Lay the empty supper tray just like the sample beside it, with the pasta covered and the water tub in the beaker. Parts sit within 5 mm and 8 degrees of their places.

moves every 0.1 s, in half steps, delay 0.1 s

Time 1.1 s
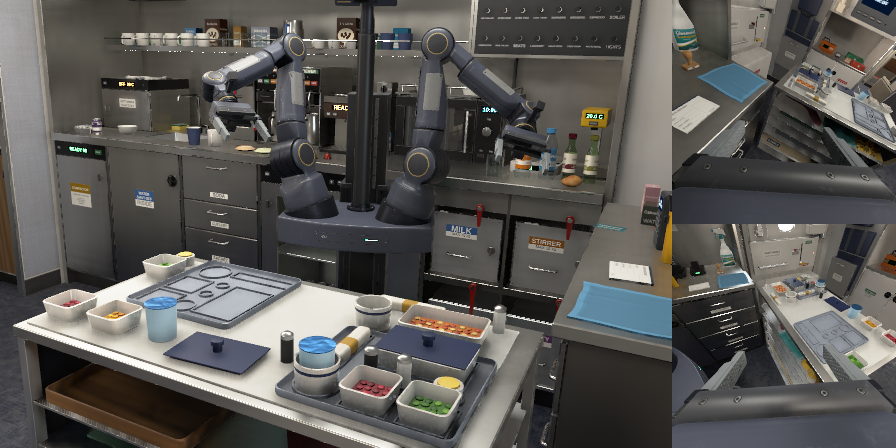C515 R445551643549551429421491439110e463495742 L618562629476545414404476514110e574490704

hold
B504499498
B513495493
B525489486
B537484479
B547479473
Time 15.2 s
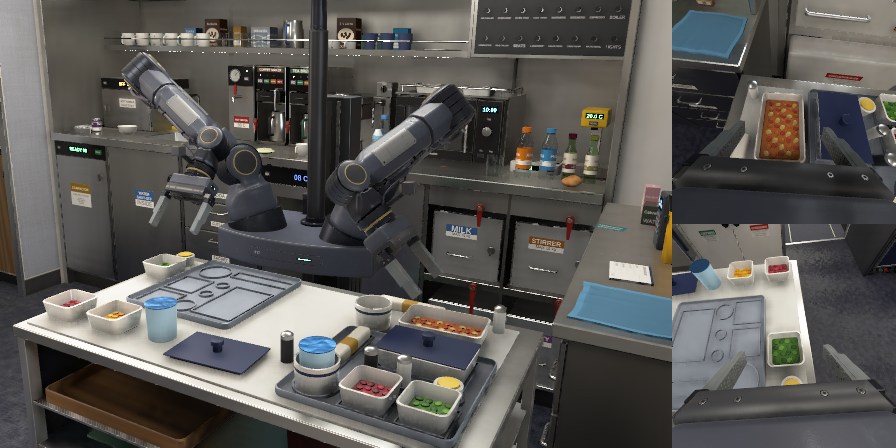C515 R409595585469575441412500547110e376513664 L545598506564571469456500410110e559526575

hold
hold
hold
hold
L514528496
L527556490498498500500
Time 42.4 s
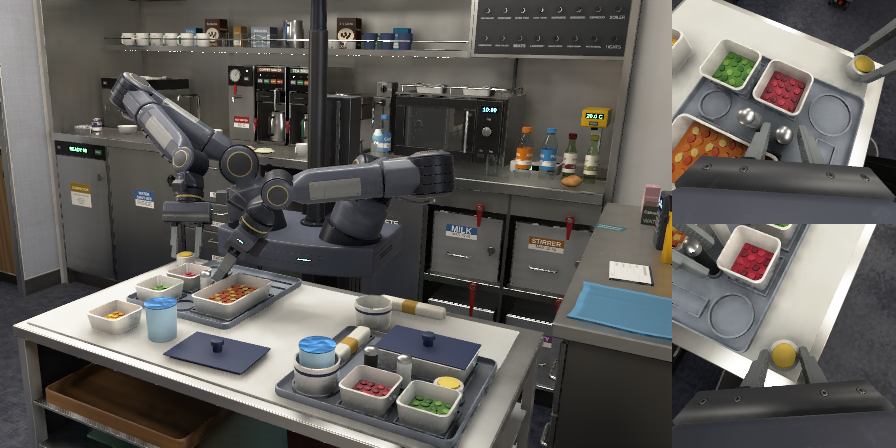C515 R413615596501590457400500497043e365524672 L440612559446584508514500599038e550554558

R505428481498494500500 L537440489498488500500e537468521
R510432458500486500500 L550456481498476502540e551464529
R516452431500474500500 L559472473498466502540e560460538
R520480416500466500500 L560486471499462504540e559462542
R521494410500464500500 L558492469497462505540e553462543
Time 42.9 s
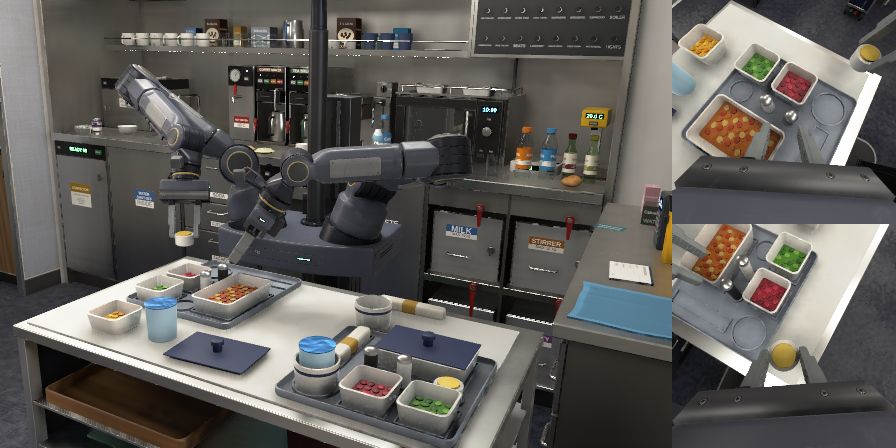C515 R415601587506590457401500487043e367522671 L450601554445583498499501600038e560547565

R522496412498464500500 L560492471496462503540e547460546
R522496412498462500500 L562492471498460502540
R519494410498462500500 L562492471499460504533
R519494410498462500500 L562492471497460505500
R521496410498464500500 L564492470496460503500
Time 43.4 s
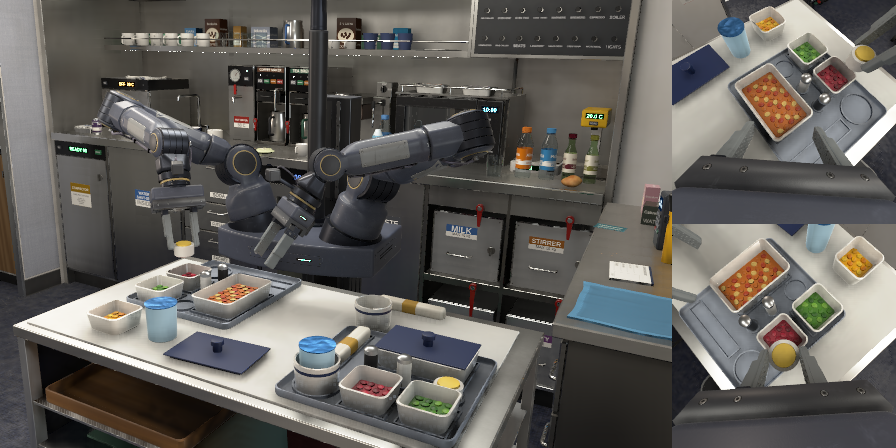C515 R421600561521590462412500452043e363540644 L468599545447581475460503592095e574533580

R522494412500464500500 L565490472496460503500e521460547
R520496412500462500500 L567492472498460502500e517464546
R518504413498462500500 L566492470498460502500e511464545
R517516421498468500500 L563492473496462503500e504466542
R512530444498480500500 L565492472497462505500
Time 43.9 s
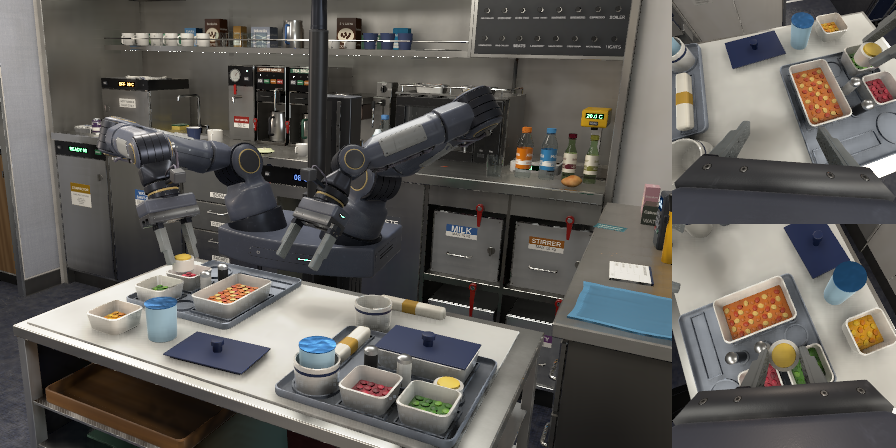C515 R426601537533590472434501425043e372553621 L485597537458579455430503571095e578523593

R504542471 L565492474497462505500
R499532490 L567492474496460503500
R498512498 L565492474498460502500
L565492474498460502500e499486520
R500498502 L567492474496460503500e500490516
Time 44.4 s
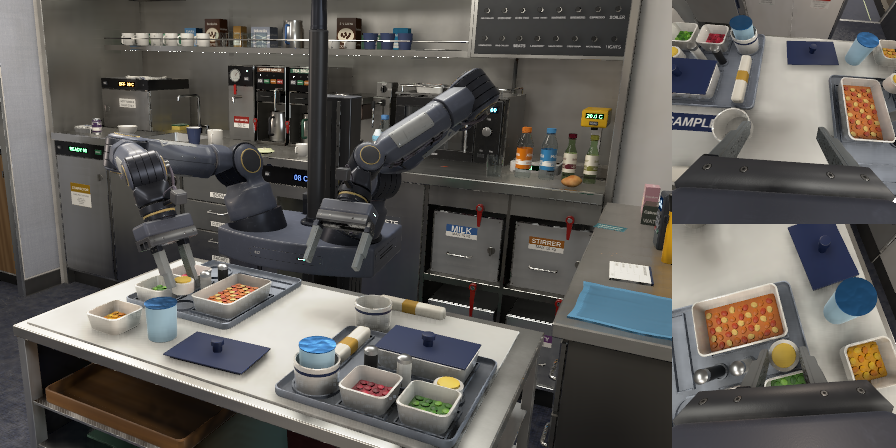C515 R427608531535590473438500421043e374558618 L501596530472576442411502545095e577516601

L565494474496460503500e500492512
L565498474496462503500e501496504
L553512474498474502500e507512491
L539524476500486500500e513524480
L520520485500494500500
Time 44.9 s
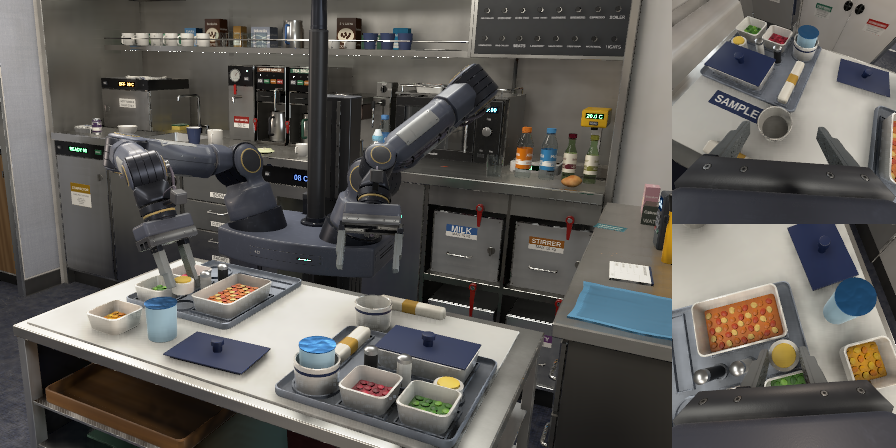C515 R427608531535590473438500421043e374558618 L517596523491575434401500513095e578515603

hold
L500498502
L501498504
hold
hold
hold
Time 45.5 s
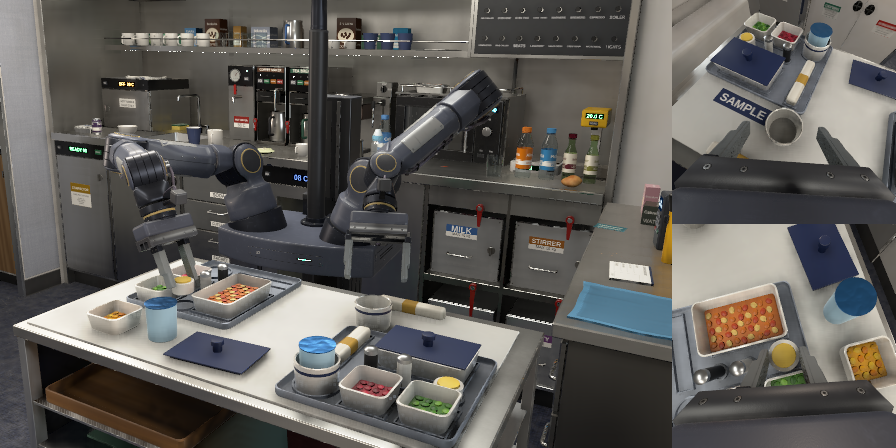C515 R428608531535590473438500421043e374558618 L520599521493575434401500511095e579518602

hold
L499498504
hold
hold
L498498502
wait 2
R498516502 L498528488
R498534502 L497556476
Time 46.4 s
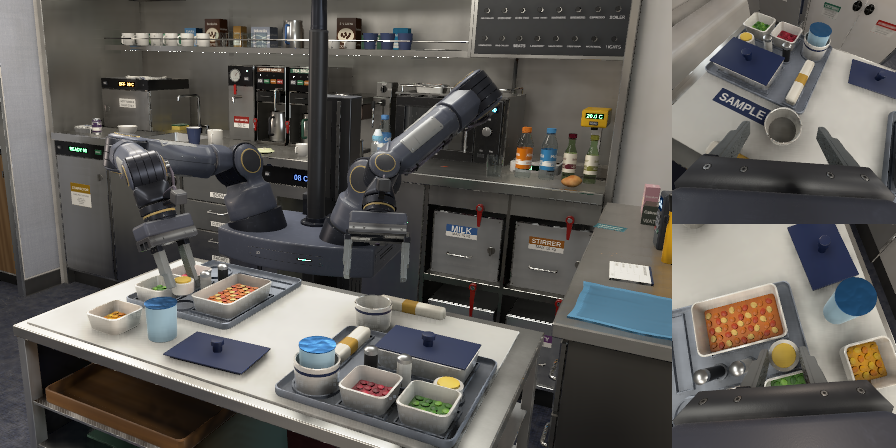C515 R428608531535590473438500421043e374558618 L520599521493574434401500511095e579518602

R498538500 L495566468
R500524502 L496554472498500500483
R499512504 L498536484
R499504504 L499520492
R498502502
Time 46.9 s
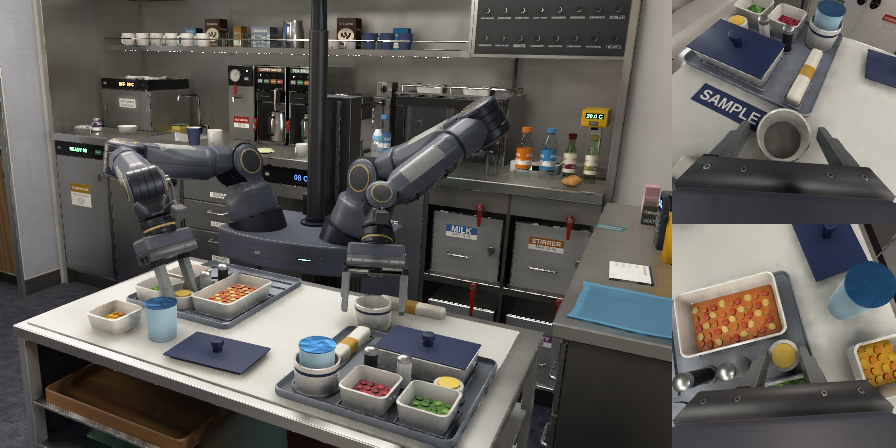C515 R427615531535590473438500421043e374561618 L519613514493574433401500511095e582531589

hold
R500498502
R500498502500500500510 L499498504500500500486
R500498502
hold
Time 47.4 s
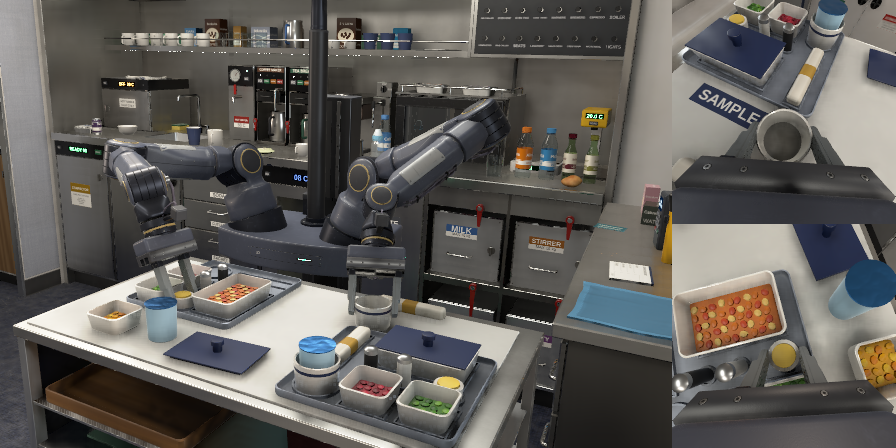C515 R427615531534590473438500421043e374561618 L519614513493574433401500511069e582532588

hold
L500498502500500500493
L500498502500500500504
R498494502 L498496502
R496472503 L489476510e494488503
R494448499498502500500 L475452520e487472510
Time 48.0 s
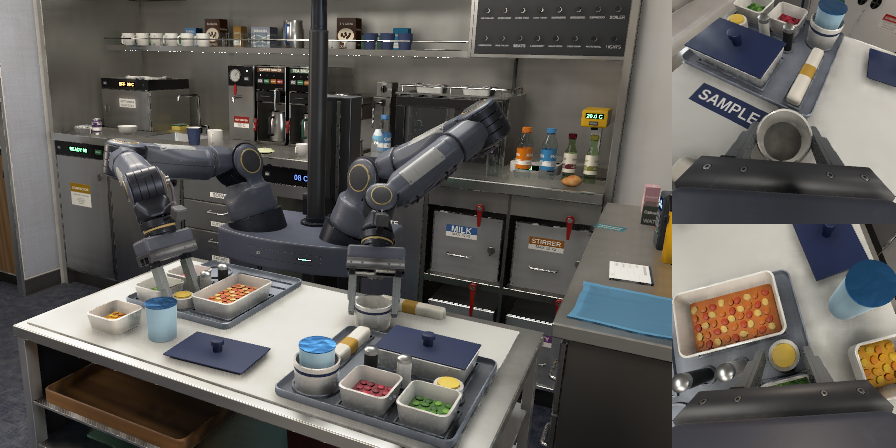C515 R427615531534590473438500421053e374560618 L519614513493574433401500511069e582531589

R493438491498508500500 L449448540500506500500
R495446482498518498529 L427460555500514500500
R497456476495526497500 L414472563500518500500
R497468478496532499500 L410480565500518500500e470492476
R497476478496534499500e510484497 L411484567500518500500e467500468
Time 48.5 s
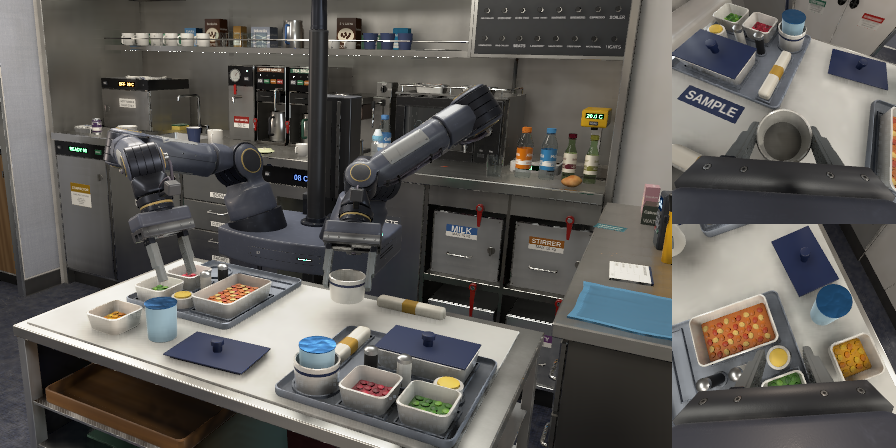C515 R426601526531589466427499431055e376553618 L502603526487574434402500520069e575524588

R501476476495536497500 L409482570500518500500e461500465
R499478476495536497500 L411484567500518500500e454500464
R497478476494534499500 L411484567500518500500e448500461
R499480476494534499500 L411482567500518500500e442502460
R498480474496536499500 L409482568500518500500e435504459
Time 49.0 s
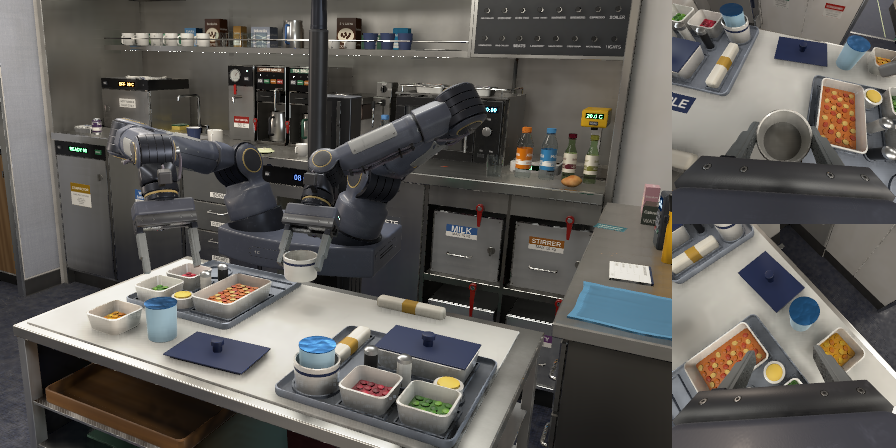C515 R425596520521587455411499455082e379548617 L481600541477574437406500534069e565524581

R498480474496536499500 L409484570500518502500
R498482474493536497500 L409484570500518502500
R498484474493534497500 L411484567500518500500
R498486472496532499500 L411482567500518500500e415508470
R499496468498522500500 L413484567500518500500e413510474
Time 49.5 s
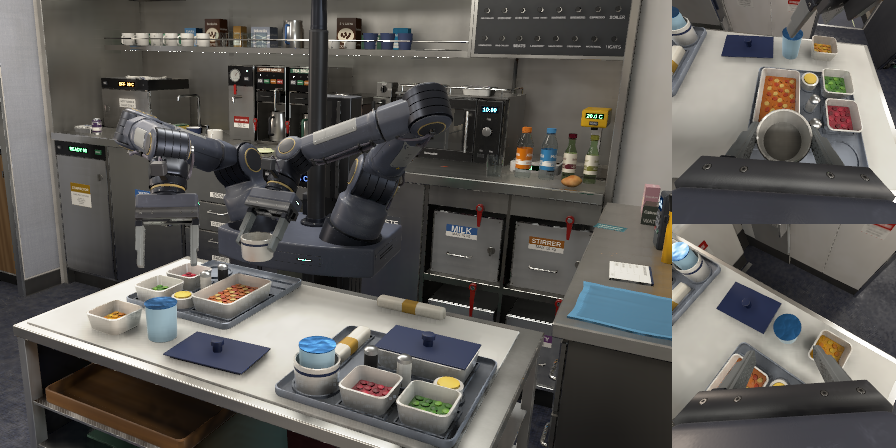C515 R425592512507584447401500486082e385543614 L457596559467574441413500549069e545524571

R503506465498512500500 L413490567500518500500e408510481
R501508478 L418512562500516500500e405518483
L429534557500512500500e404530481
R500498502 L455550537
L480554517500502502500
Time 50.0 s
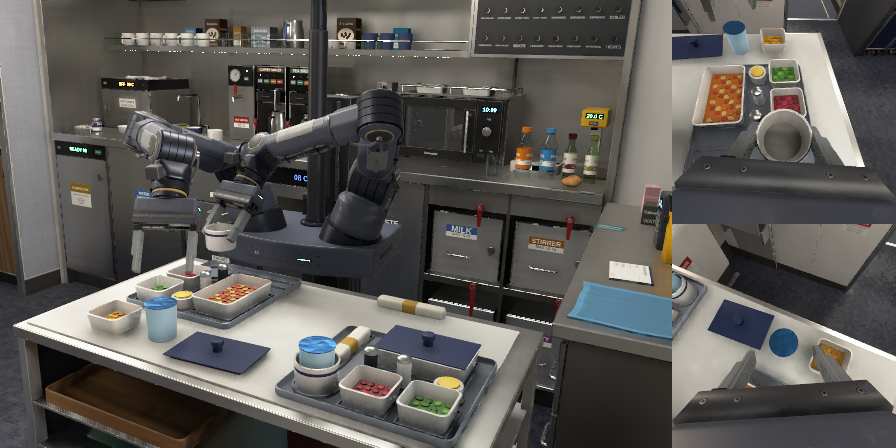C515 R425592506501584446400500497082e391544609 L435597575459574447421500561069e520528566

R502500502 L497536507
hold
L502500502
hold
hold
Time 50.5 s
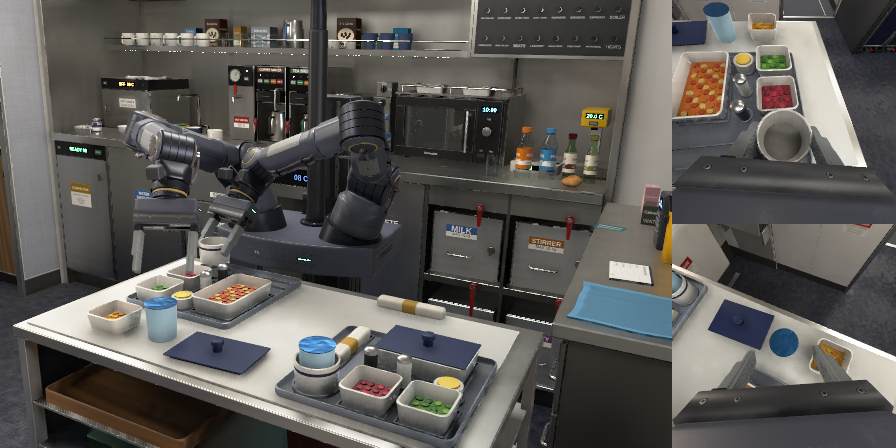C515 R425593506501584445400500497082e391544609 L432605577458574447421500562069e514533564

hold
hold
hold
L502500502
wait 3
R503526490 L500516502500500500508
R503554475 L502534502
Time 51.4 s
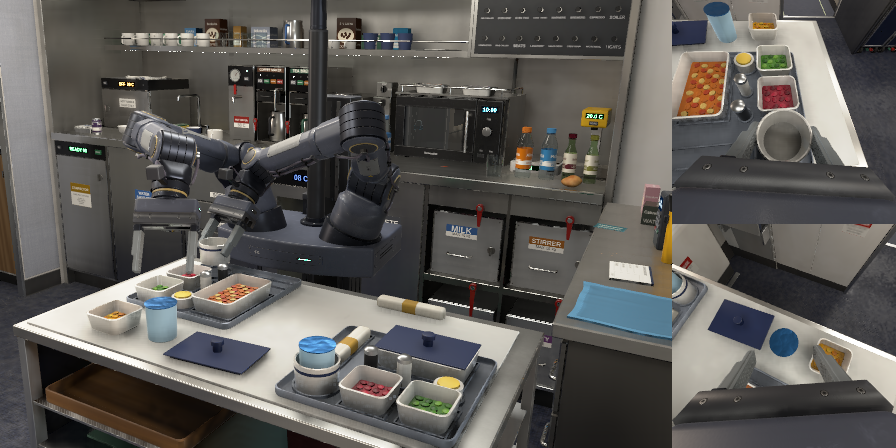C515 R425593506501584445400500497082e391544609 L432606577458574447421500562069e514533564

R502566469 L502536502
R502554473500500500497 L502524502
R501536482 L501510504
R503520490 L501506504
R502508498
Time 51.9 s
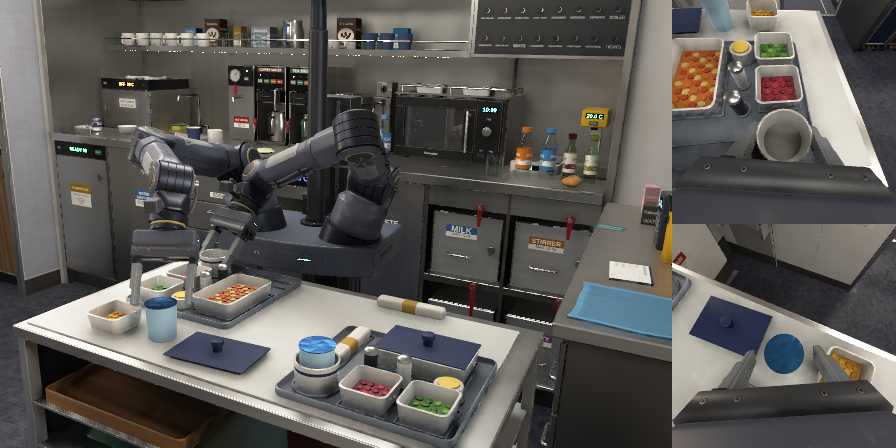C515 R425606499501584446400500497082e395553604 L433613577458574447421500562069e511537562

hold
R500498502500502500497
L500500502500500500516
R500498502500500500497
hold
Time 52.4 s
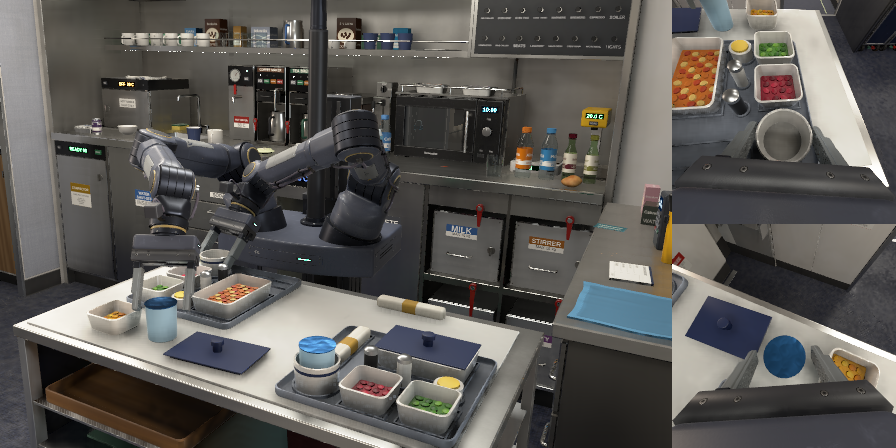C515 R425608498501584446400500498076e396554603 L433613577458574447421500562084e511537562

R500498502500500500497
hold
R500498502500500500497
hold
R500498502498500500497
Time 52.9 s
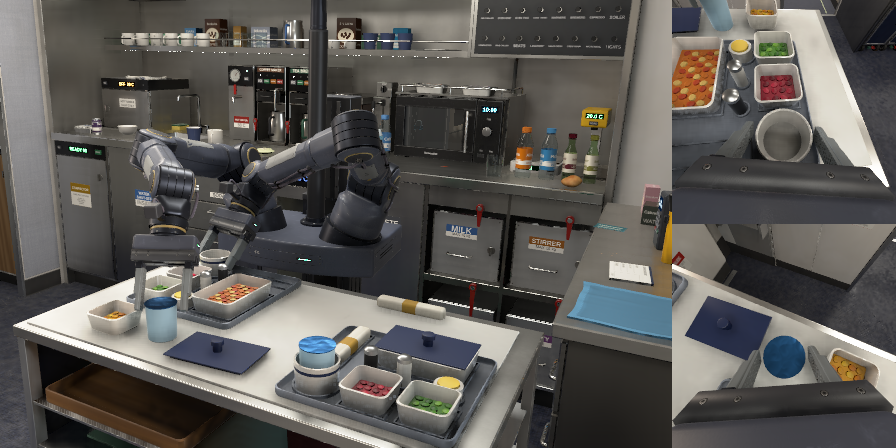C515 R425608498501584446400500498067e396554603 L432613577458574447421500562085e511537562

hold
R500498502500500500497
hold
R503498504500500500497
hold
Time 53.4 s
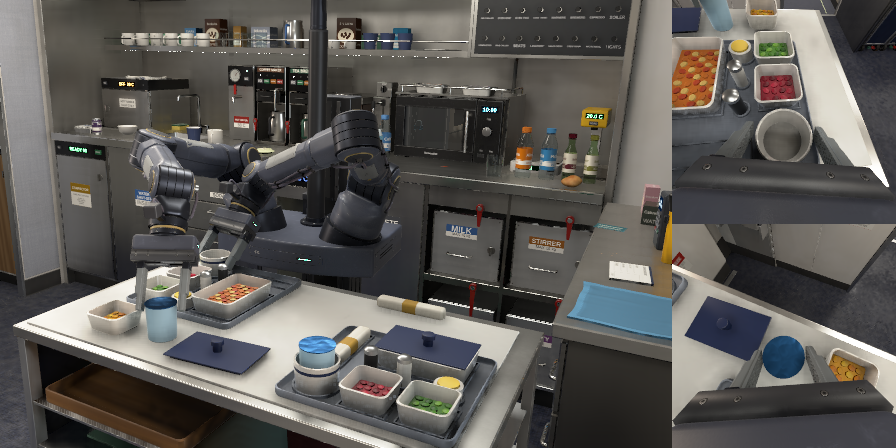C515 R425608498501584446400500498058e396554603 L432613577458574447421500562085e511537562

R500498502500500500497
R500494502 L502494502
R501474506500500500497 L505470505e515486504
R502450514 L510440511e528466512
R504442528 L518416512e544448522
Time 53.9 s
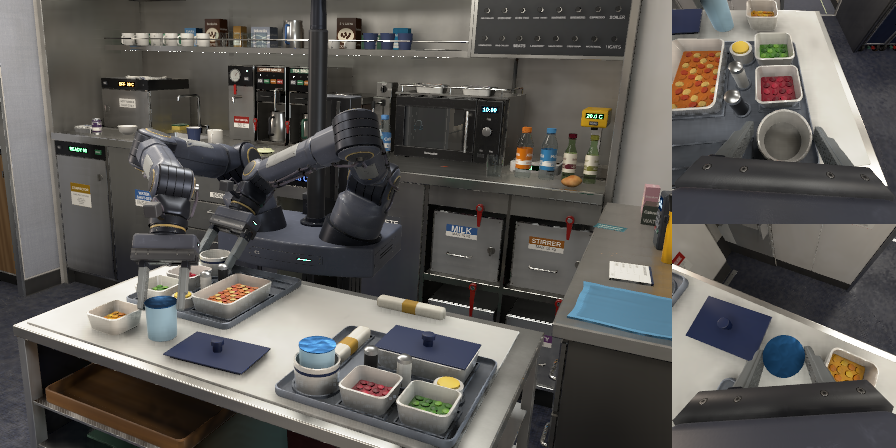C515 R425606498501584446400500498056e396553603 L433611577458574447421500562085e512536563

R506450542 L529408506500496500497e557442528
R505464552 L547436491502484500500e556456524
R506472558 L563470477504470499500e547472517
R507480562 L572492465504462499500e542482512
R509484563 L574500465504460499500e540486510
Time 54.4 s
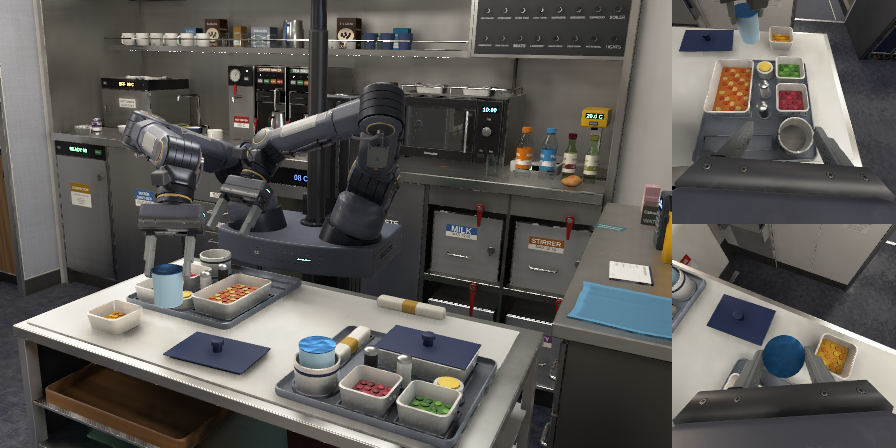C515 R426595509501584446400500498056e389543611 L443594576464575444415499553085e525524569

R507488564 L574502465504460499497e540488510
R507488564 L574502465502460500500e540488510
R507488564 L574502465502460500497e540490512
R507488564 L576502465504460499500e542490514
R507488564 L572502467504462501497e542492514
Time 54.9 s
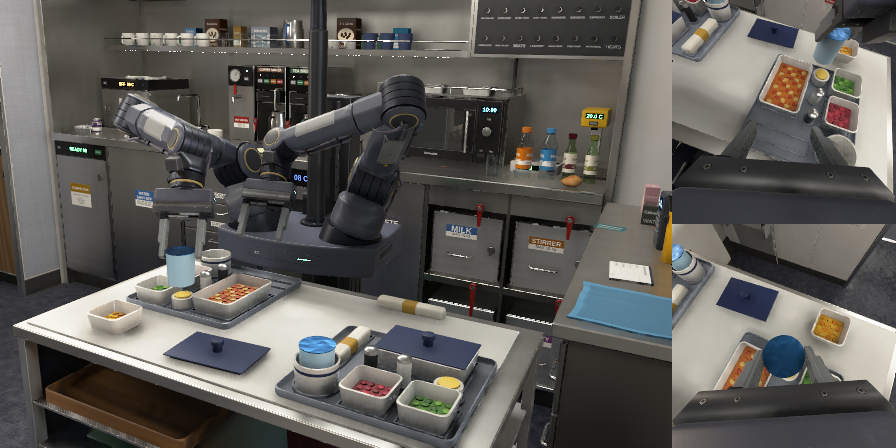C515 R429591527501584445400500498056e381533623 L464594565488577437401497515076e539520573

R507488564 L572502467502462502500e541492516
R507488562 L572502469502462500497e539492517
R507488562 L574502469504462499500e539492519
R509488563 L574502467504462499497e539494519
R507488566 L574500467504460499500e537494519
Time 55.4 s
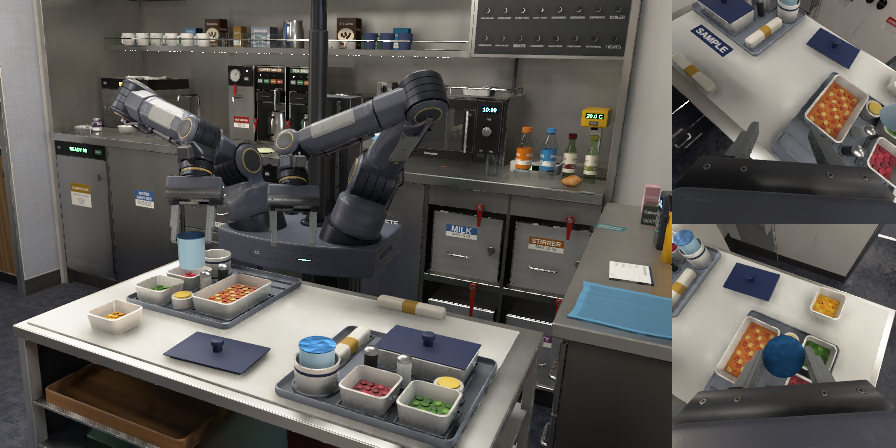C515 R430589544501584445400500498056e378526634 L484595556509579440402496480067e550517578

R507488564 L573502471504462501497e533496519
R507488564 L573502471502462502500e531496518
R507488564 L572502469502462500497e529498516
R507488564 L572500469504460499500e525498517
R507490564 L573500471504460499497e524500515
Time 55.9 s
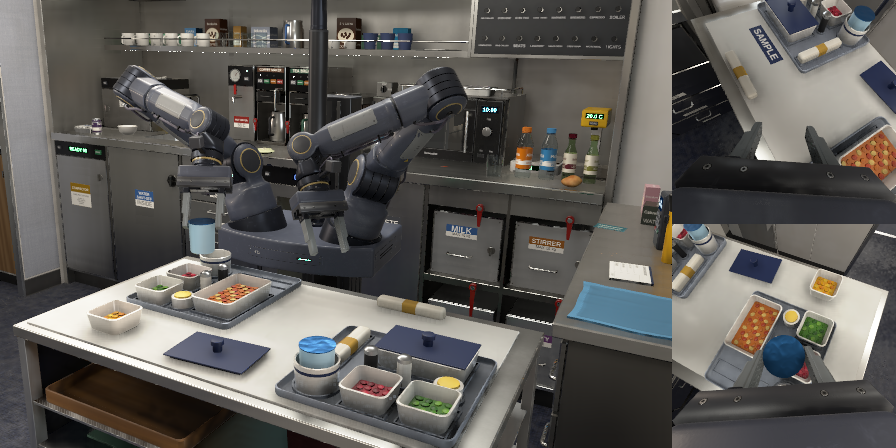C515 R432586558501584446400500498056e377520644 L501596549527581448413497450061e557516582

R507492564 L573502471504462499500e522500513
R507500564 L573502471504462501497e522502511
R507510560 L571502472502462502500e519504507
R505526546 L571504474502462500497e517508504
R502536530500498500500 L565508474502464500500e514512498
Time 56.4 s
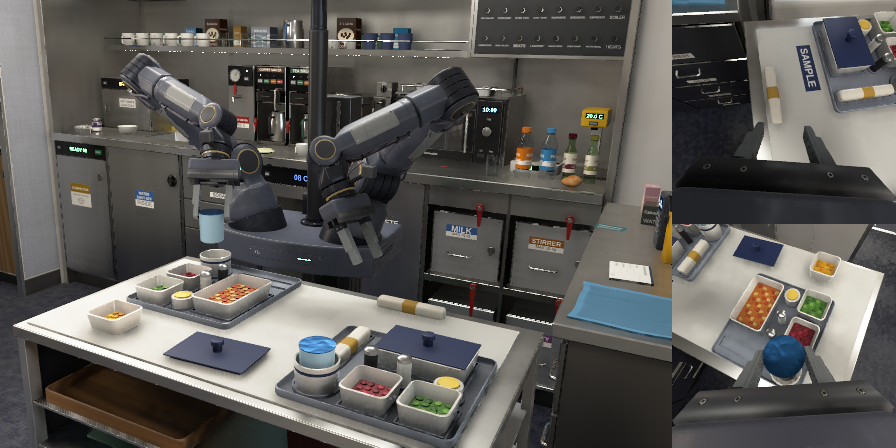C515 R434586575501584446400500498056e377513657 L520597540542583464437499423055e563517586

R500528514 L557520476502474500500
R501510506 L544528482502488500500
L527522490
L510508497
L500500502498500500500
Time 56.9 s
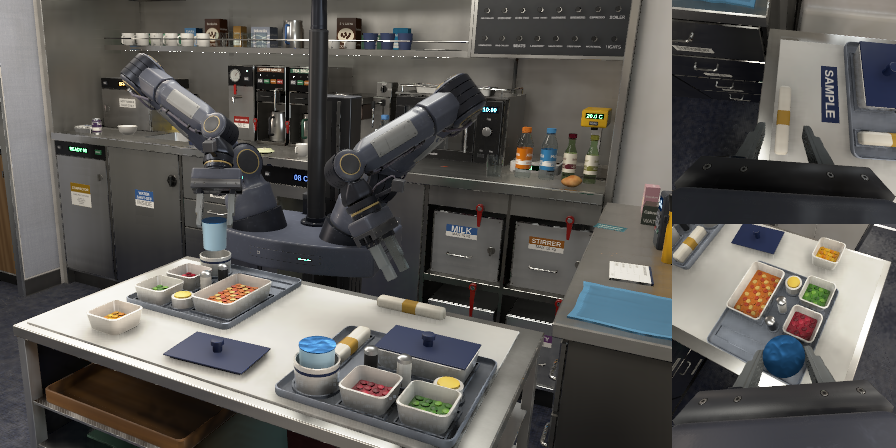C515 R434591578502584446400500497056e377513657 L533602535548584475452501412052e566520586

hold
L498498502
hold
hold
hold
R501520504
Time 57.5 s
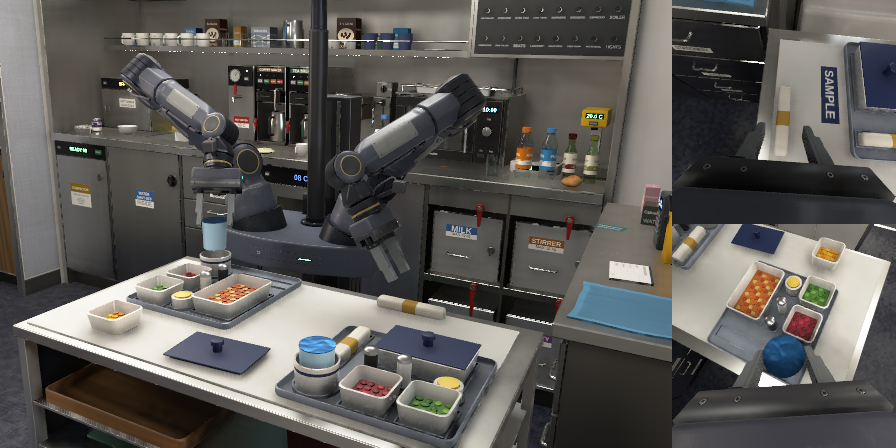C515 R434591578502584446400500497056e377513657 L533602535548584474452500412052e566520586

R501542504e490520471
R500550502e487526466
R500548502e489526467
R501536504
R501526504
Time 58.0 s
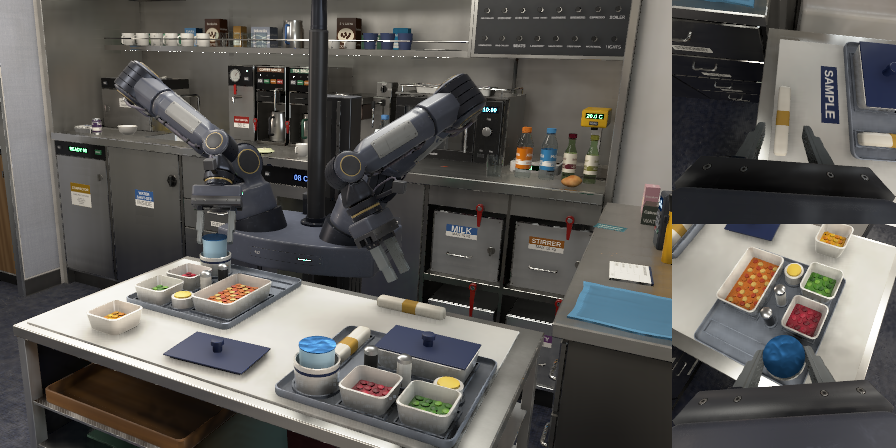C515 R434602578502584446400500497056e375518650 L533602534548584474452500412052e566520586

R498514502
R500508502500500500516
hold
hold
hold
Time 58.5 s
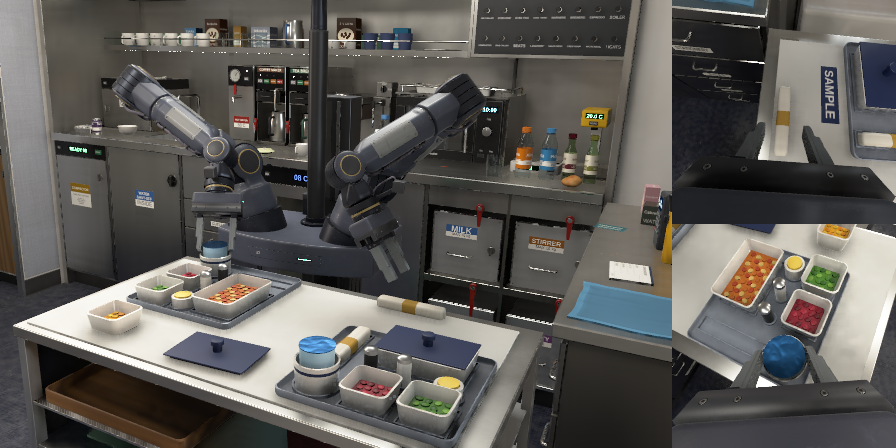C515 R434605579502584446400500497067e374520648 L533602535548584474452500412052e566520586

R498494502
R499472506
R499446508498500500500
R497422508492500499500e515460562
R497412505486500498538e517460574
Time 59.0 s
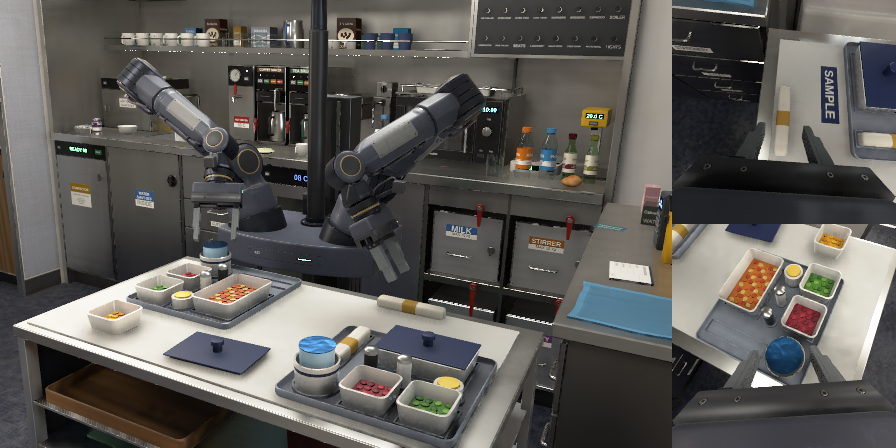C515 R434598579502583445400500497072e376516652 L533602535548584474452500412052e566520586

R496420501486500500500e518466568
R498440498488500500500e517476548
R498466498
hold
hold
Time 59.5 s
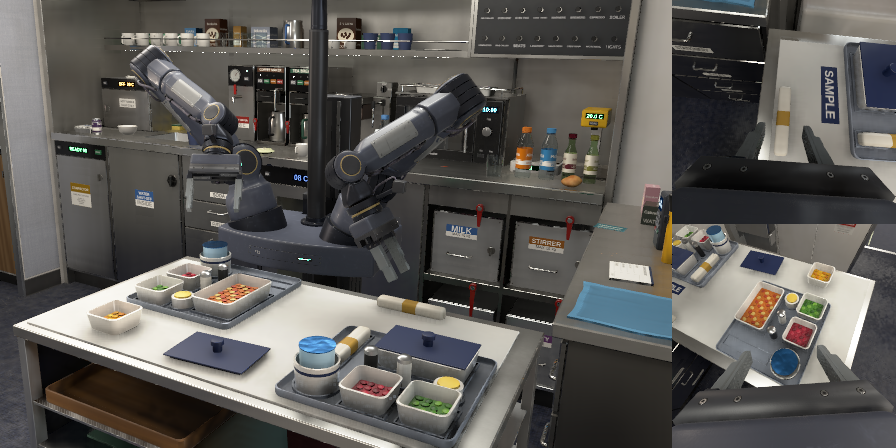C515 R433582579502578437400500497100e380508667 L533602535548584474452500412052e566520585

hold
hold
L517488493503500504500
L533482487505498507500
L540494484503498508500
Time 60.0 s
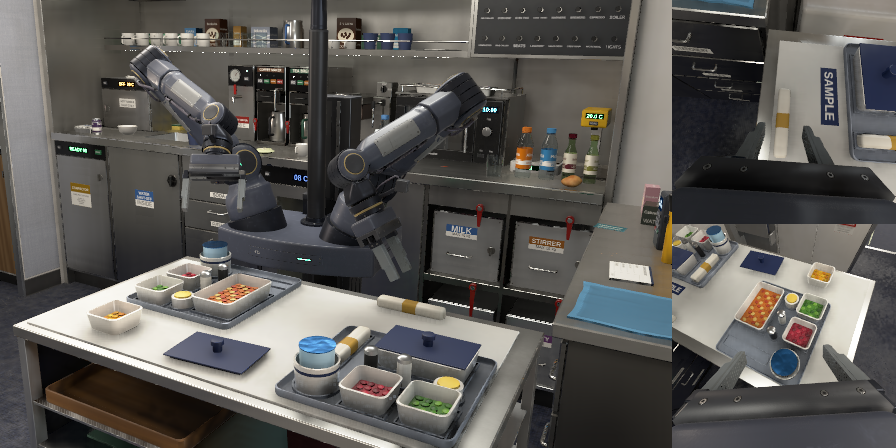C515 R433582579502578437400500497110e380509667 L535601533547585475453500412052e567519586

L534516485
L532540485e521528489
L532558485500500500500
R500498502 L532562485
L527554488500500500483
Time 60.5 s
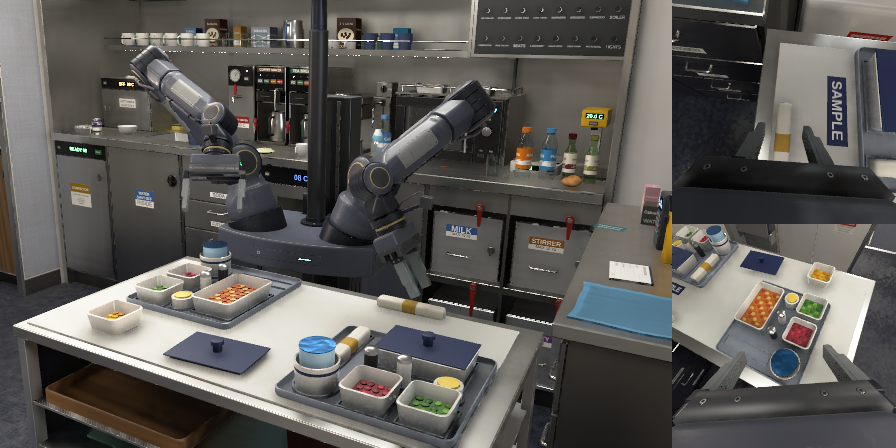C515 R433582579502578437400500497110e380509667 L545610529544587477453500412052e572523587

L519538493
L512520496
L504506499
hold
hold
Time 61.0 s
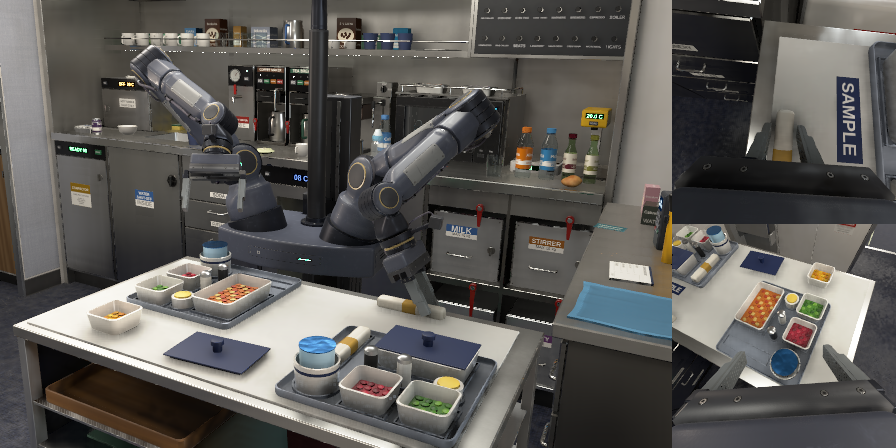C515 R433582579502578437400500497110e380509668 L548617527544587477453500412035e574528585

L498498502500500500487
hold
hold
hold
R494498503 L498494502500500500496
R473498506498502500500 L489476508
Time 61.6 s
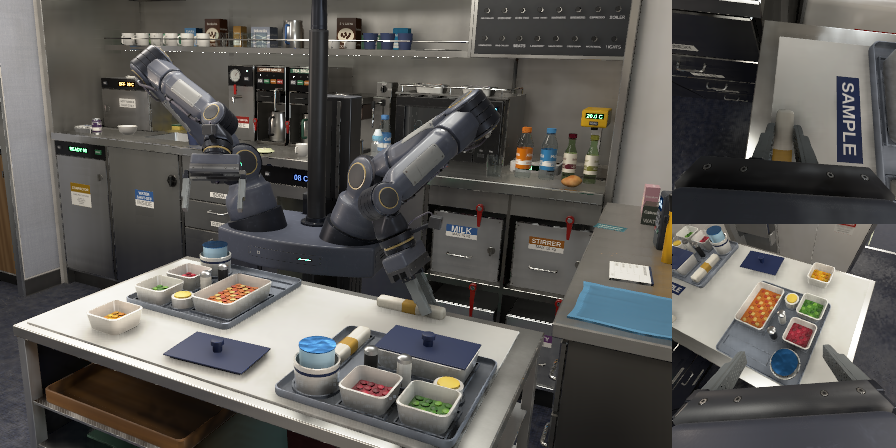C515 R433582579502578437400500497110e380509668 L548617527544587477453500412026e574528585

R445496510498506500500 L474456514
R419494516498508500500e494504568 L445456528e480482501
R407494515498508500500 L421466538e471492484
R415500514 L407480544e461498471
R431504512498504500500 L403486544e454502462
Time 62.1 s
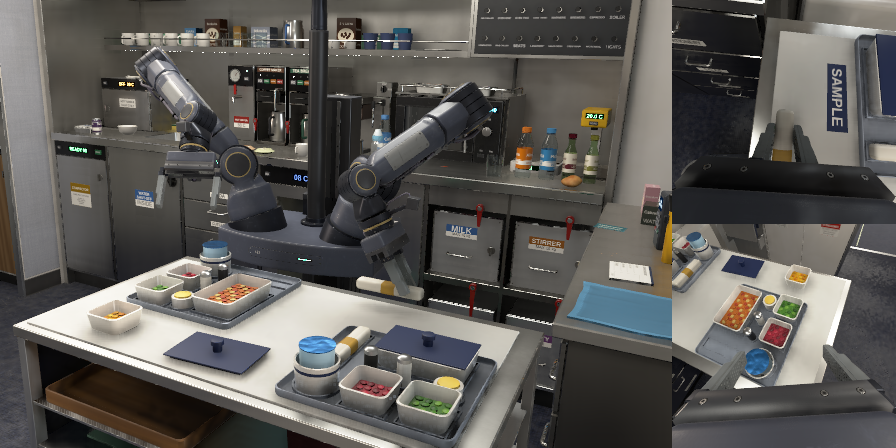C515 R416581582499577436400500502110e379509681 L535609533544587477453500412025e570524585

R465504507 L405492544e452508460
L405492544e446510459
R500500502 L406492546e439512458
L404492546e433512459
L404492546e426514462
